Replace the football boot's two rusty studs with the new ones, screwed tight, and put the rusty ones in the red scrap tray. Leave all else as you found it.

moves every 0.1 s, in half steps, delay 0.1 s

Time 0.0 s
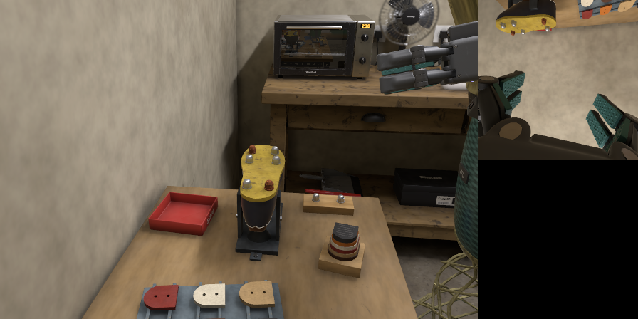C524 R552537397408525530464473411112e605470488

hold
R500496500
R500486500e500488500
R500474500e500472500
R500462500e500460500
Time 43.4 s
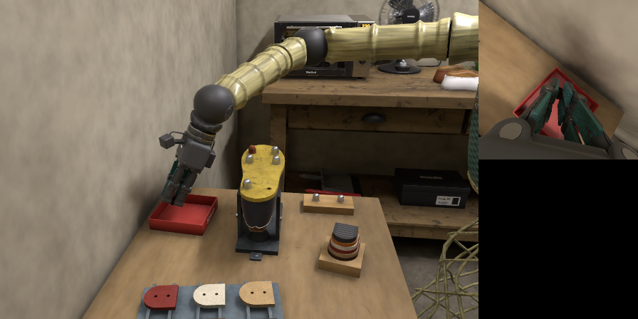C524 R460617454457590489478501597011e552552559

R500536498
R502534498
R502530498
R500522500
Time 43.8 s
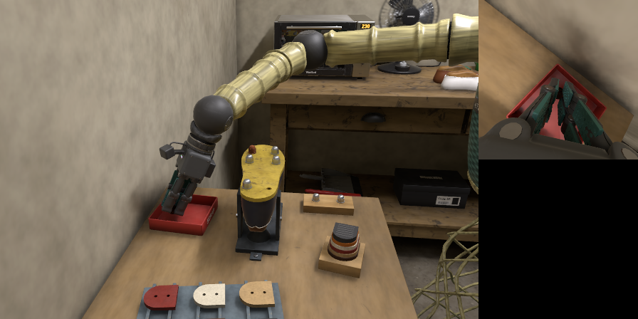C524 R460626453457590489477501597011e552556558

R500512500e502514500
hold
hold
hold
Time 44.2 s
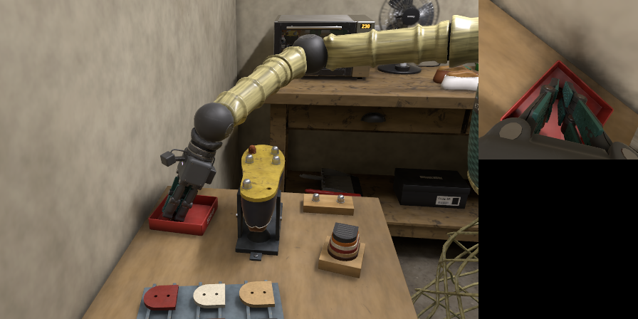C524 R460627453457590489477501597011e553557558

R502498500500500500519
R502494500
R500476500
R500454498
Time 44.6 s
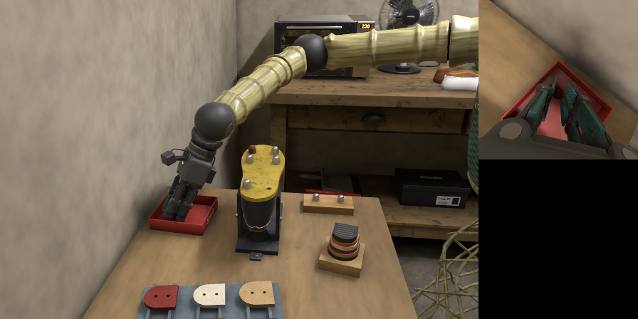C524 R460626454457590489478501597030e553556559

R500428498e496462502
R500408500e499454508
R500396500e498448504
R502386500
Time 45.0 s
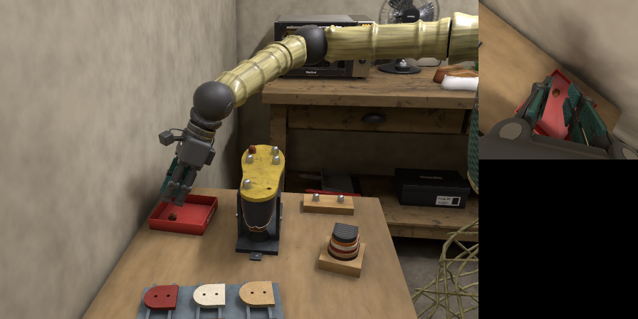C524 R460607453457590489477501597030e552546560

R512388501502498500500
R526394503504494500500e508448517
R557418511506488499500
R587448516508482499500
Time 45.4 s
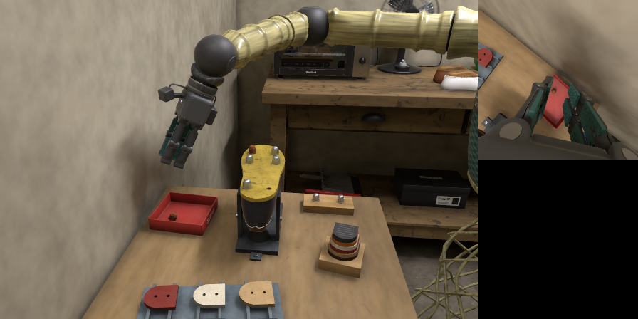C524 R465586454457590489474500597030e554534564

R607476518510478499500e530476554
R613492519510476499500e532486554
R615502519512476497500e532488552
R615502519512476497500e532486550
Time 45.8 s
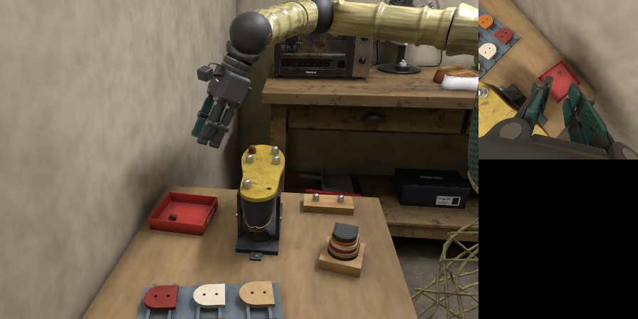C524 R490581459459590489457491590030e561530576

R617504518511476495500e531484544
R617504518511476489500e528484537
R617504518514474482500e523486531
R615502519515474476500e518488522
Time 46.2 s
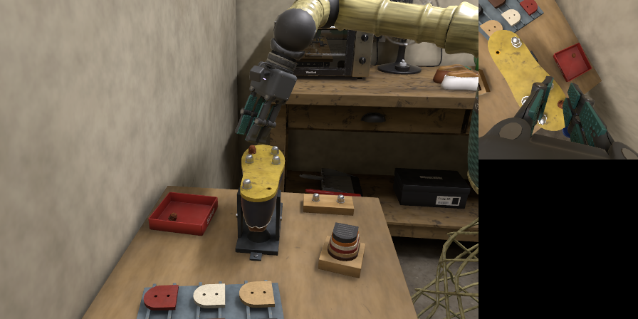C524 R515582463466593490441487580030e567527584

R617506520516474466500e512488516
R615514519517474460500e504494502
R599542516515478461500e496510496
R579570511512482469500e493532495
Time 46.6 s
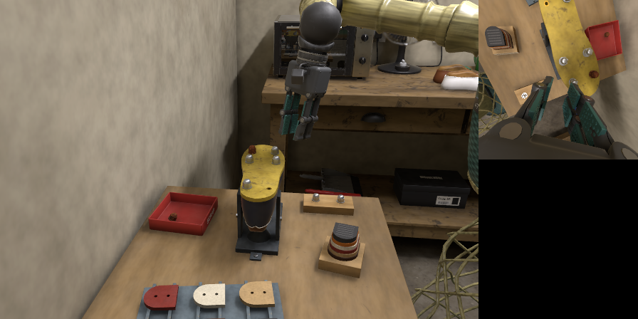C524 R538585467491600497425495566030e569526587

R548594506508490481500e489552493
R520604502503496490500e491558493
R504596500e495552495
R502582500e496548496
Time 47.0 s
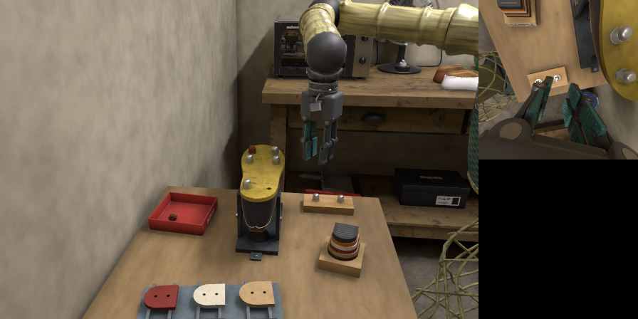C524 R545606468500600500422500563030e567537586

R502562500500500500500
R500546500
R500524498
R500508498
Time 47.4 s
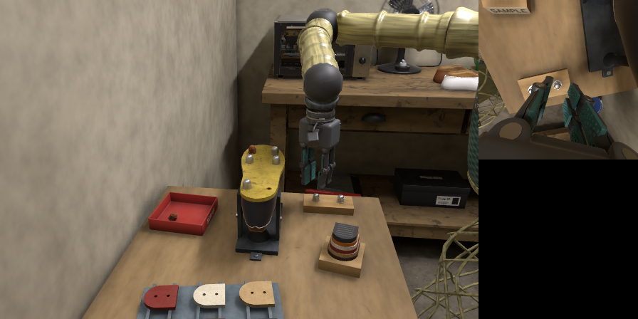C524 R545616468500600500422500563030e567542585

hold
hold
hold
R502518500
R502536500
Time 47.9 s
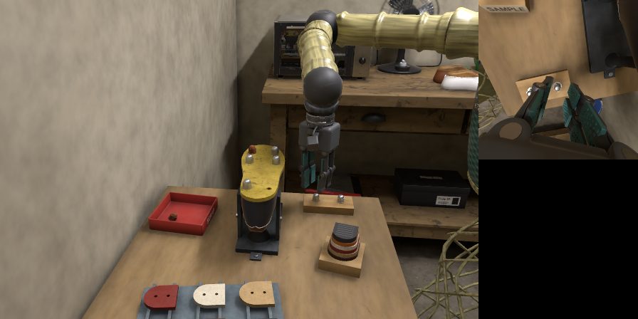C524 R545618468500600500422500563030e567543585

R502540500e500528498
R502534500500502500500e500524498
R502520500e500514498
hold
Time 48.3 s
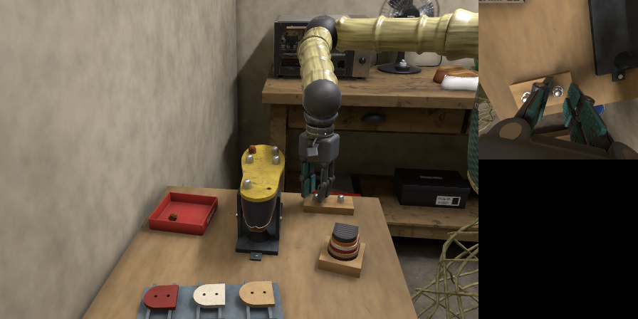C524 R545625468501600500423500563030e567548585

hold
hold
hold
R500500498500500500470
hold
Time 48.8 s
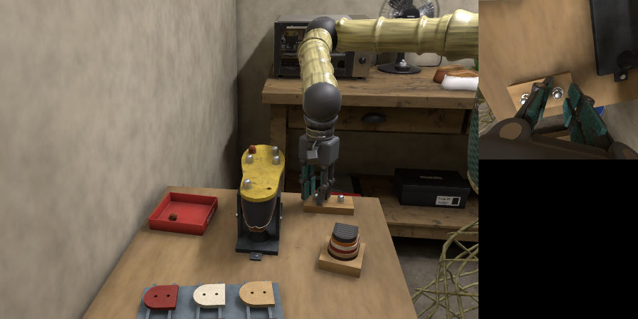C524 R545625468500600500423500563027e567548585

hold
hold
hold
hold
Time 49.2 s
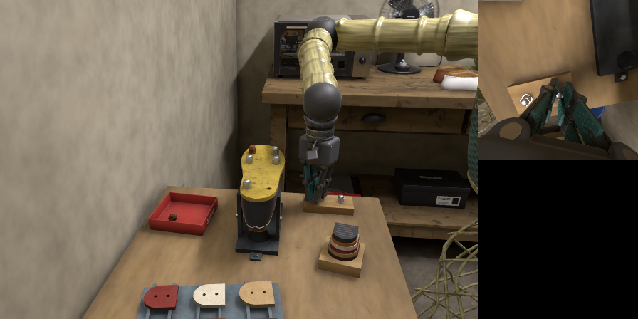C524 R545625468500600500423500563011e567548585

R500496500
R500488500
R500474500
R500458500
R500440500e502466504
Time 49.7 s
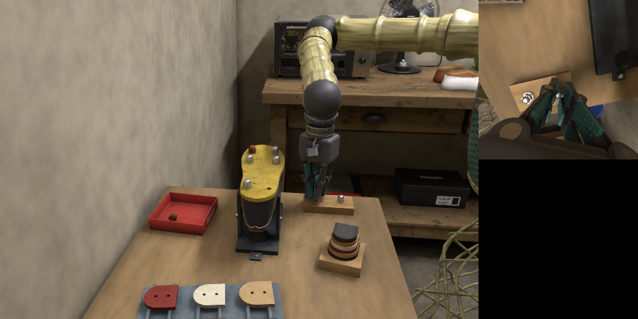C524 R545620468500600500423500563011e567544585

R502420498e502462504
R500402496500500500500e502450500
R495392491500500504500e500436496
R483402476497500510500e495446489
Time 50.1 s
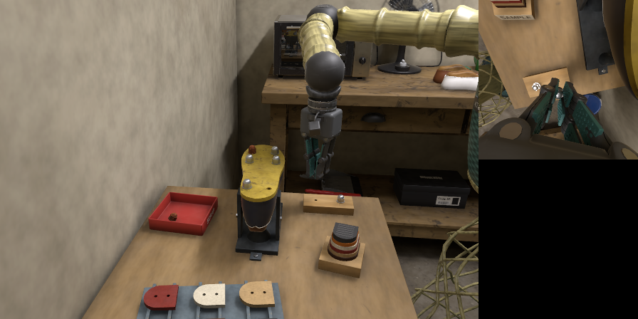C524 R545600467499600500423499563011e568534586

R461414453491502521500e486456478
R446438431489502527500
R437460416487502529500
R432470410489504523500e459488433
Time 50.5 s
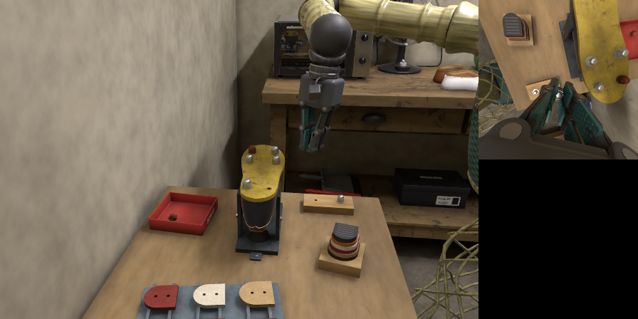C524 R536586456484599494424492564011e563525577

R432476410e455494422
R432476410501502494500e451492406
R432476410507504479500e447490383
R441494419511504471500
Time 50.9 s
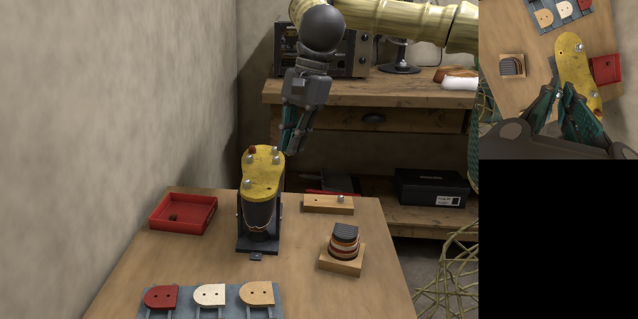C524 R522580437482598492426492566011e552523557

R453520434513502473500
R471540458508502481500
R486548480
R496540496500500498500
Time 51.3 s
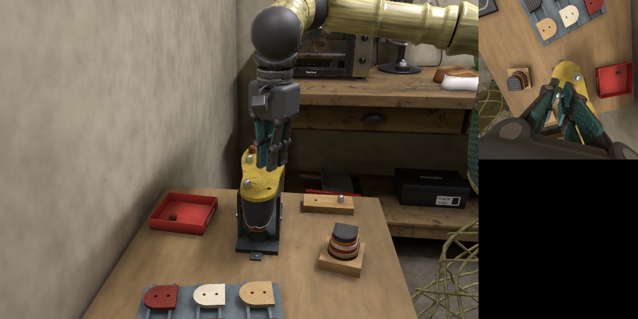C524 R513586425500600500426500568011e546527541

R500526500
R502518500
R502516500
R500512502
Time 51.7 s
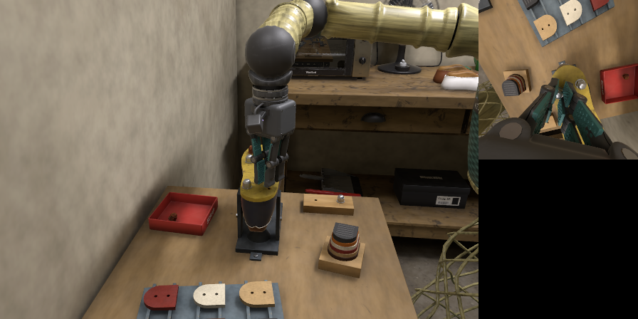C524 R513591425500600500426500567011e546529541

R500510500
R500506498
hold
hold
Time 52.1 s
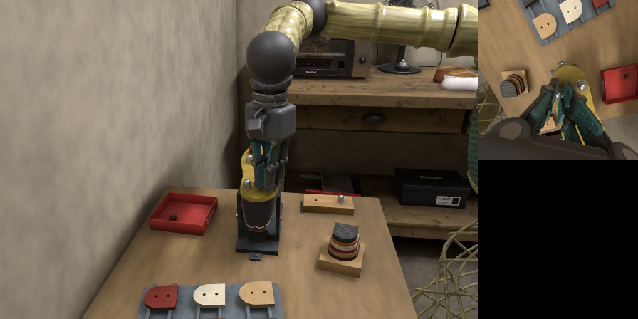C524 R513592425500600500426500568011e546529541

R500506500500526500500
R500506500500554500500e500502500
R500506500500580500500
R500506500500598500500e500500500
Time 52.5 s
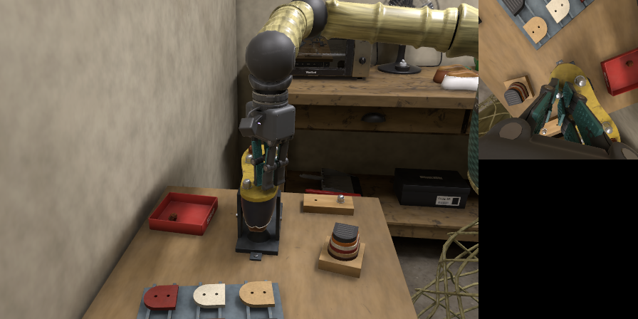C524 R513592425500600500454500589011e546529541

R500504500500606500500
R500504500500606500500
R500504498500606500500e500492498
R500502498500608500500
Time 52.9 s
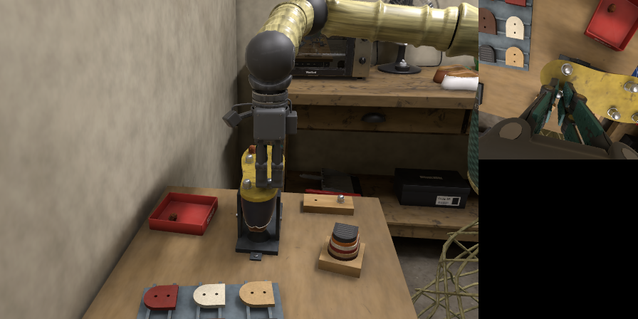C524 R513592425500600500530500596011e546527541

R500502500500608500500e500492498
R500502500502606500500
R500502500500606500500
R500500500500606500500e500488496
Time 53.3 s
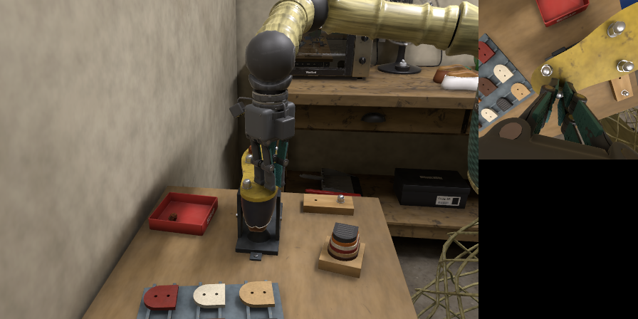C524 R513592425500600499593500537011e546524541

R500500500502606500500
R500500500500606500500e500488496
R500500500500604500500
R500500500502606500500e501486494
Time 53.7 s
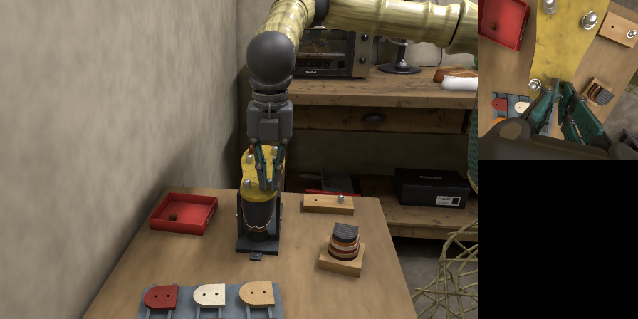C524 R513592425500600499592500461011e547521540

R500500498502606500500
R500498498500606500500
R500498500500604500500e502484498
R500498500502606500500
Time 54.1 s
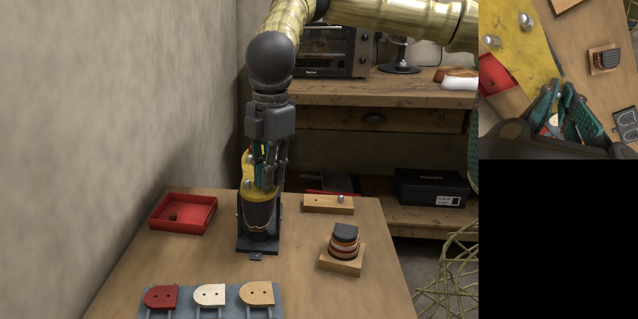C524 R513592425500600500537500407011e547518540

R500498500502608500500
R500496500502606502500e502480496
R500496500502604502500
R500496500500606500500
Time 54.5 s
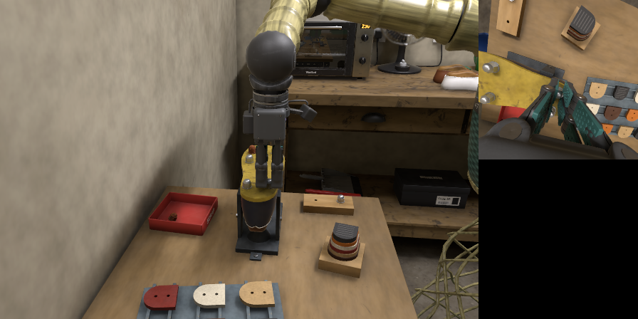C524 R513592425500600500469500405011e548514539

R500494500500606500500
R500494500502606500500
R500494500502592500500e505478495
R500492500502572500500
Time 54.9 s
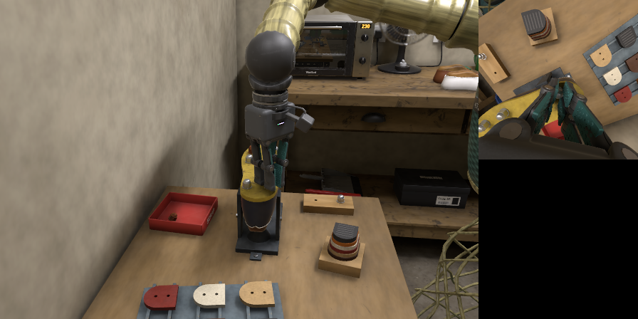C524 R513592425500600500410500457011e549509537

R500492500500544500500
hold
hold
R500496500500492502512
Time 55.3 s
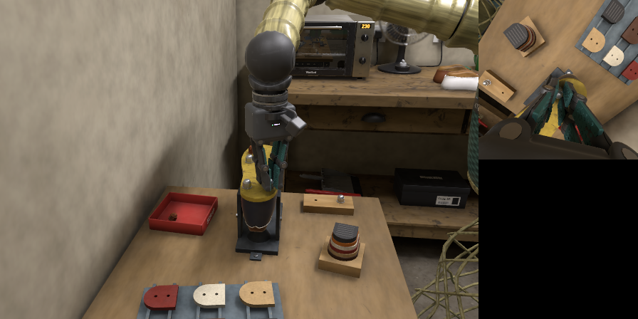C524 R513592425501600500405501469011e549507537

R500498500500484502500
R500498500500470500500
R500502500500454500500
R500502500500430500500
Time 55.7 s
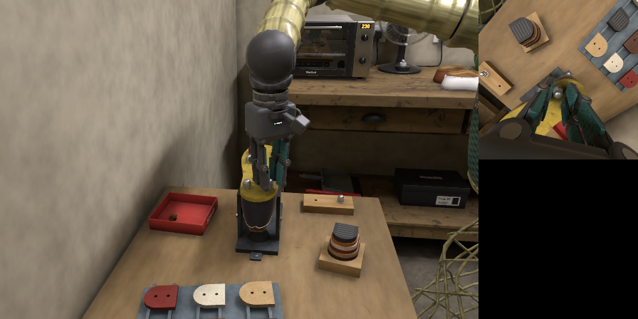C524 R513592425500600500417500444023e549508537

R502502500500408500500e495526505
R502502500500396500500
R500502498500394500500
R500498498500394500500
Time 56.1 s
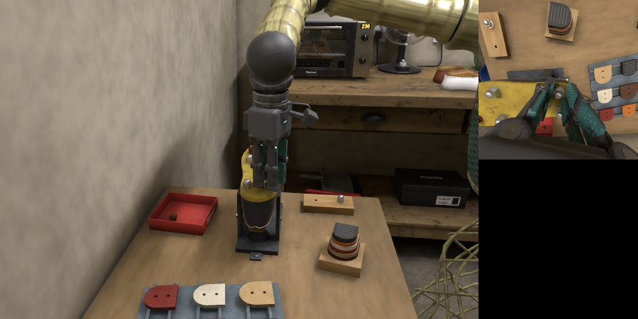C524 R513592425500600500469500405023e548513539

R502500498500394500500e495526505
R500500500500396500500
R500500500500396500500
R500502500500394500500
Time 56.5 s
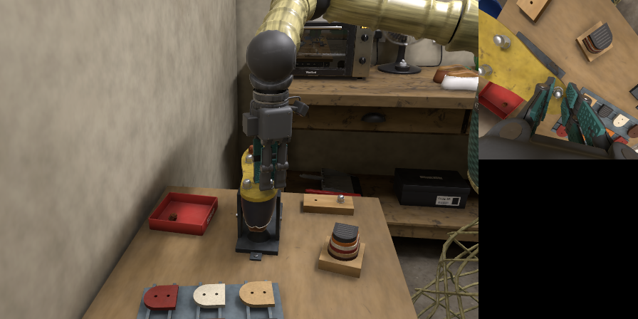C524 R513592425500600500545500411023e547517540

R500500498500394500500e498522504
R500498500500394500500
R500500500500394500500
R500500500500396500500
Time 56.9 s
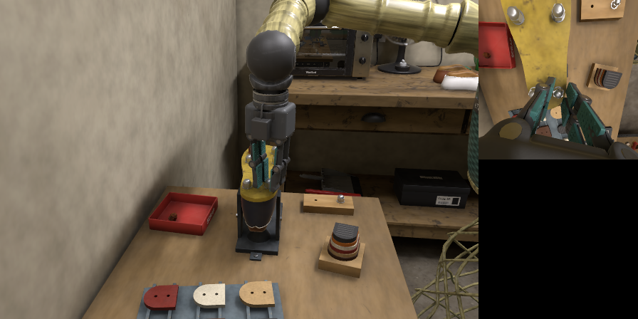C524 R513592425500600500595500470023e547521540

R500500500500396500500e498520502
R500500500500396500500
R500500500500396500500
R500500500500394500500
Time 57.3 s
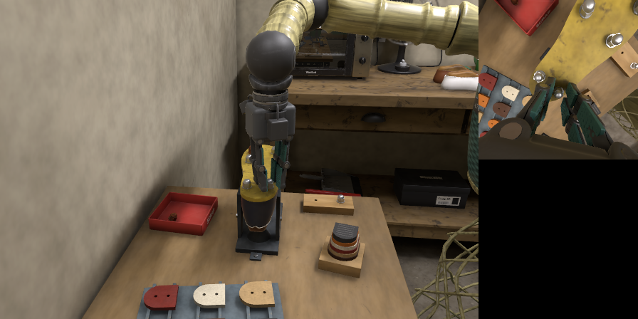C524 R513592425500600499584500554023e546524541

R502500500500394500500e498516500
R500500500500394500500
R500500500500394500500
R500500500500394500500
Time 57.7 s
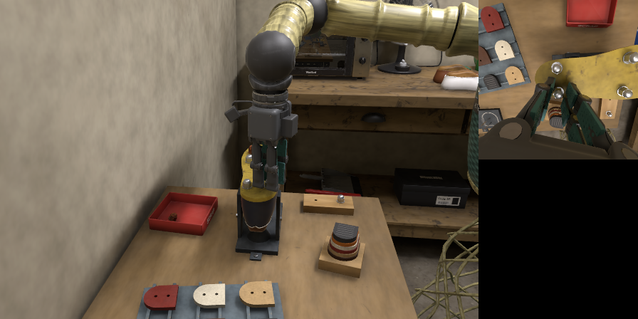C524 R513592425500600499530500595023e546527541

R502500498500396500500e498512498
R500500500500396500500
R500500500500396500500
R500498500500408500500e498510498
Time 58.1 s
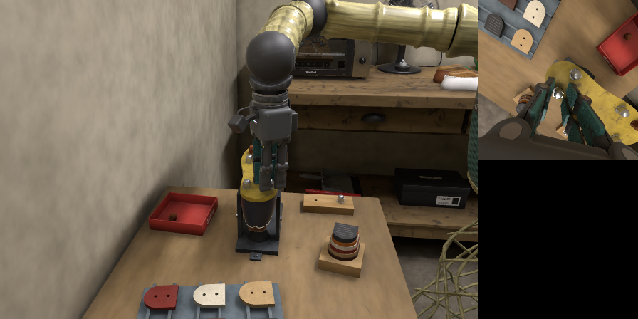C524 R513592425500600500454500589023e546529541

R502498498500428500500
R500500500500456500500
hold
R500500500
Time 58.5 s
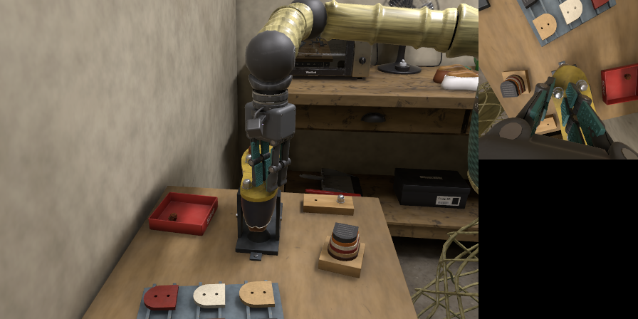C524 R513592425500600500426500567023e546530541

hold
R500500500500500500477
R500500500
hold
hold
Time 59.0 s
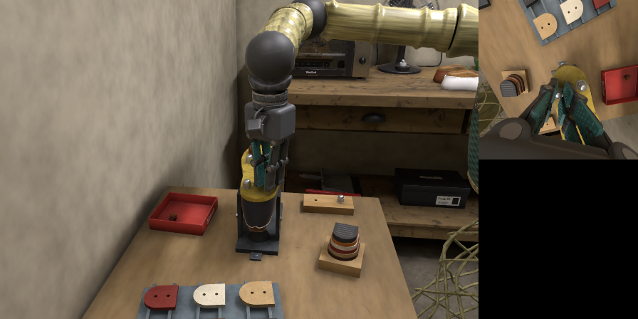C524 R513592425500600500426500567011e546530541

R500500500500502500500
R500500500500522500500
R500500500502548500500
R500500500502574500500e500494498
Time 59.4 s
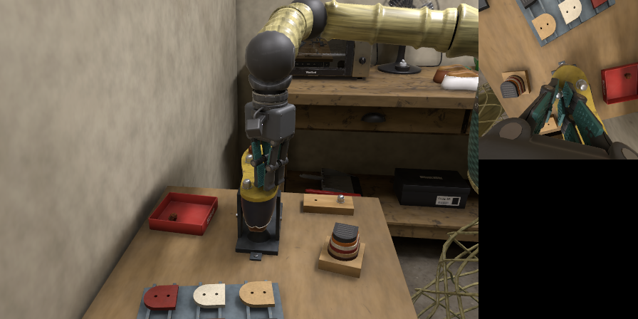C524 R513592425500600500434500575011e546529541

R500500500500592500500
R500500500500602500500e500492498
R500500500500606500500
R500500498500606500500e500492498
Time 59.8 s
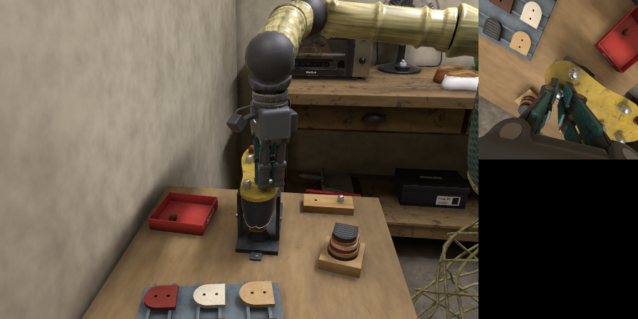C524 R513592425501600500507500600011e546528541

R500500498502604500500
R500500500502600500500e500492498
R500500500500602500500
R500500500500606500500
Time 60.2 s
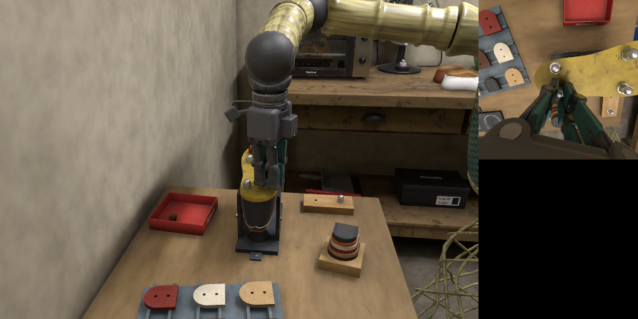C524 R513592425501600500567500574011e546526541

R500500500502606500500e500488496
R500500498502606500500
R500500500500604500500
R500500500500604502500e502486500
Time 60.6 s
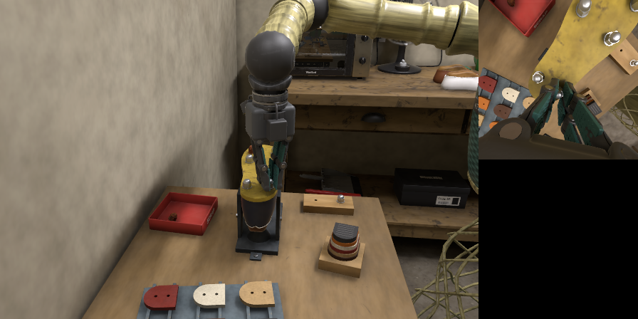C524 R513592425500600499600500495011e547523540

R500500500502606500500
R500500500500606500500
R500500498500606500500e502484498
R500500498502606500500
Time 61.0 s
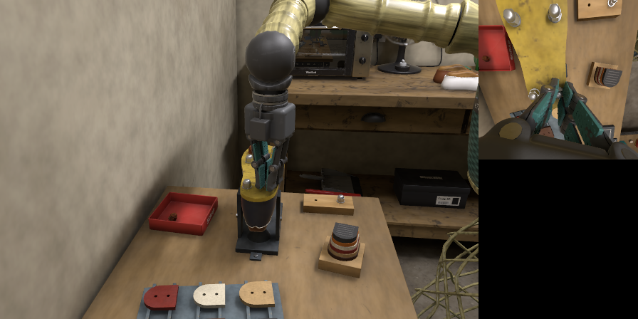C524 R513592425500600499567499425011e547519540

R500500500502604500500e502484498
R500500500502606500500
R500500500502606500500
R500500500502606500500e503480494
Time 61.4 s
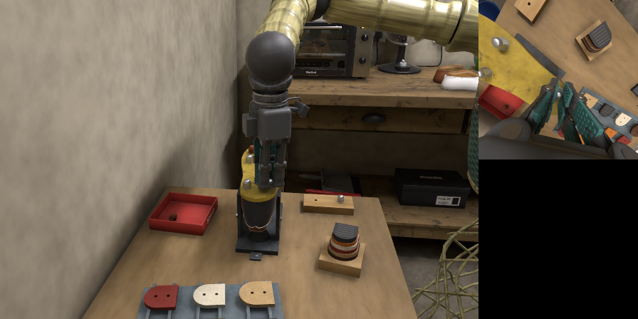C524 R513592425500600500495500400011e547515539

R500500500502606500500
R500500500502606500500
R500500500502606500500e503476492
R500500500502596500500
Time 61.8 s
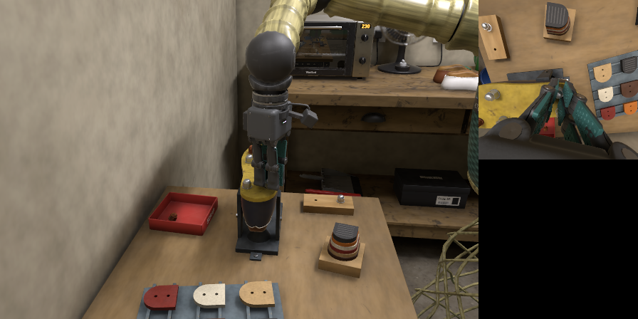C524 R513592425500600500432500427011e548511538

R500500500502578500500
R500500500502554500500
R500500500500526500500
hold
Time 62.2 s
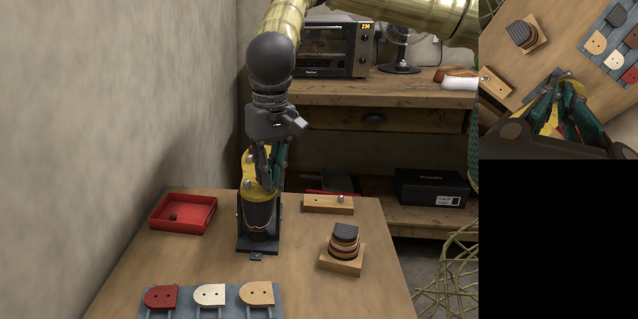C524 R513592425500600500405500469011e549508537

hold
R500498500500492500513
R500498500500482500500
R500498500500470500500e498512502
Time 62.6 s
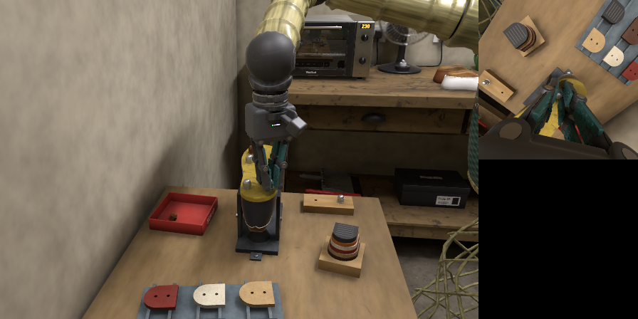C524 R513592425500600500407500464024e549508537

R500500500500456500500
R500502500500432500500
R500502500500408500500
R502502498500396500500e495526505
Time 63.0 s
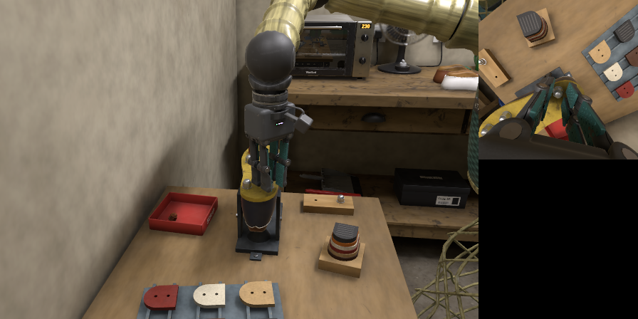C524 R513592425500600500435500424024e548511538

R500500498500394500500
R500500498500394500500
R500500500500394500500
R502498500500394500500e497522506
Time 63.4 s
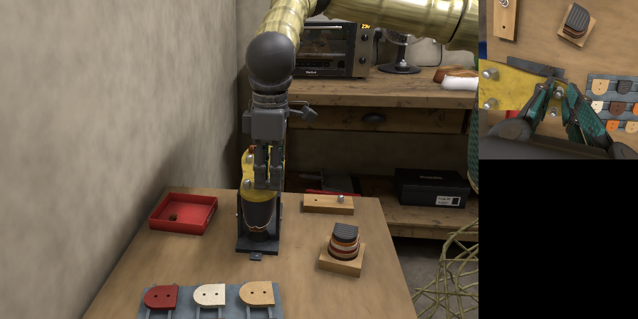C524 R513592425500600500498500400024e547516539

R500498500500394500500
R500502500500396500500
R500500498498396500500
R500500496498394500500e498522504
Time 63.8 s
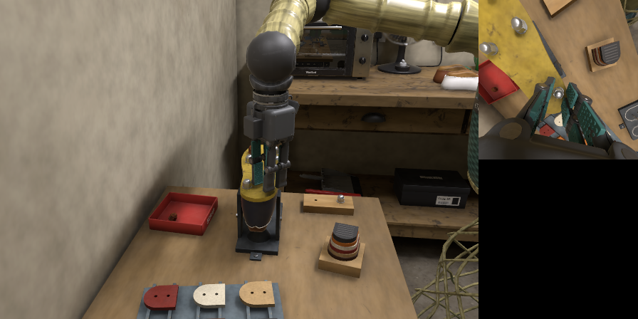C524 R513592425499600499576500435024e547519540

R498502498500394498500
R500502500500394500500
R500498500500396500500
R500498500500394500500e498518502
